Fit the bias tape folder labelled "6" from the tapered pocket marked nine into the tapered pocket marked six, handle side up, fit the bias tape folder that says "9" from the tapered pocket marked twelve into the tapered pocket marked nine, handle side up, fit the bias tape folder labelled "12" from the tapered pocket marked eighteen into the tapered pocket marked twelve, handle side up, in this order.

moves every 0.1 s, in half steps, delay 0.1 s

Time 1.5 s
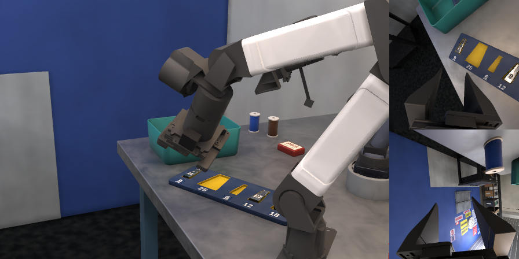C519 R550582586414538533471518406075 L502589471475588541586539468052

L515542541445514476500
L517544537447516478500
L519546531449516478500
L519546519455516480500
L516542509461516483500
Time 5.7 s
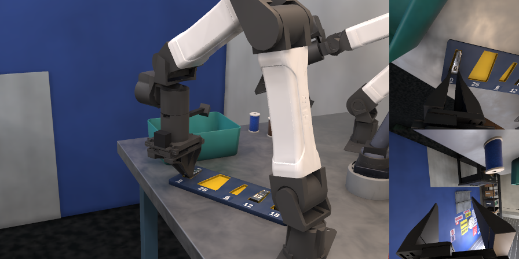C519 R550582586414538533471518406075 L501608484498600499580501440015

L568468430488494506500
L581480419486494508500
L585492417488494508500
L577502427490494508500
L564510438492494506500
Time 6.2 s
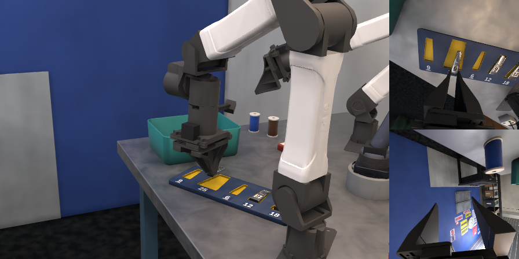C519 R550582586414538534471518406075 L516603471494600494580501441015

L546514458494496506500
L529516473
L517516485498498504500
L508514490
hold
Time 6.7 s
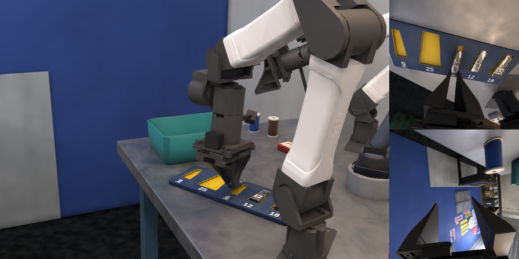C519 R550582586414538533471518406075 L523606465493599491581500441015

hold
L496502504
hold
L496502502500500502500
L492508504500502504500
L492512506502504504500
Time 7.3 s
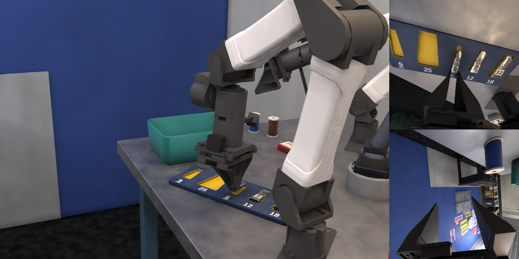C519 R550582586414538533471518406075 L523607465492599491581501441015

L494514512
L499510516502500502500
L505504524504500500500
L509502526506502500500
L507502524512504496500
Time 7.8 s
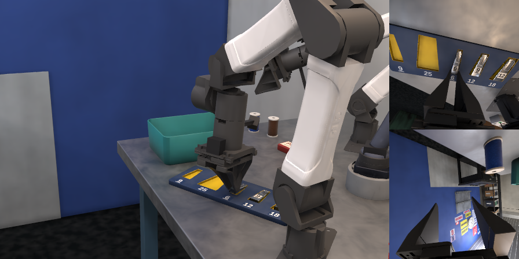C519 R550582586414538533471518406075 L524609467492599491579501439015

L505506520518506491500
L504510512520504489500
L504510510520506487500
L500510504516504491500
L498506500510502494500
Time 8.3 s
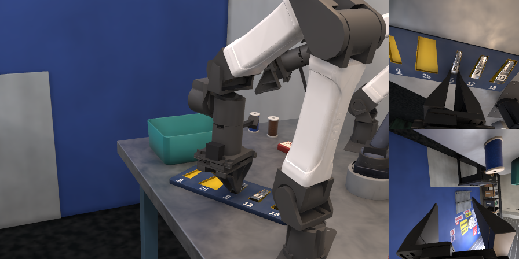C519 R550582586414538533471518406075 L524610467497600499580501439015

L496504500
hold
hold
L498500500500502500510
L498498498
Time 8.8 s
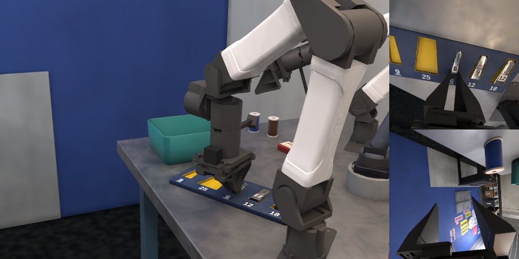C519 R550582586414538533471518406075 L524610468498600502580502440025

hold
L502496492496502498500
L506490488494502498500
L515480482492500496503
L527468473492498496500
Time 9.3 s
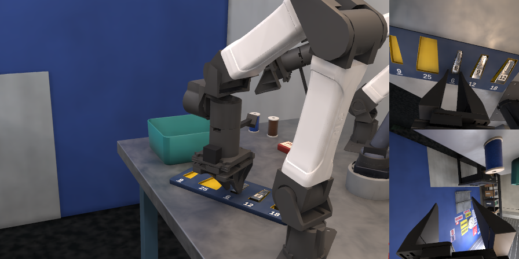C519 R550582586414538533471518406075 L524609467499600501579501439028

L537462465494496496500
L547474460498496498500
L549490460500496498500
L543510465500498500500
L529520477500498500500
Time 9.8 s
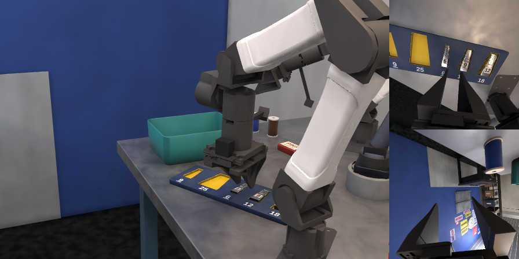C519 R550582586414538534471518406075 L531605462499600502579502439028

L516520487
L508518494500498500500
hold
L498506504
hold
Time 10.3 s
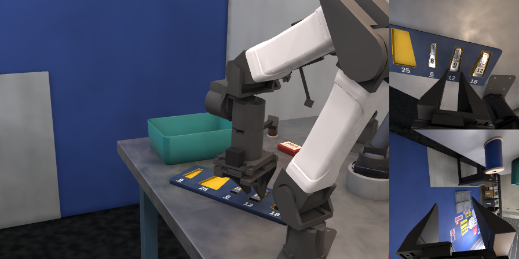C519 R550582586414538533471518406075 L534608460499600501579501439028

hold
L496508506
L496514508502500502500
L498518508
L498516506502500502500
L498512504
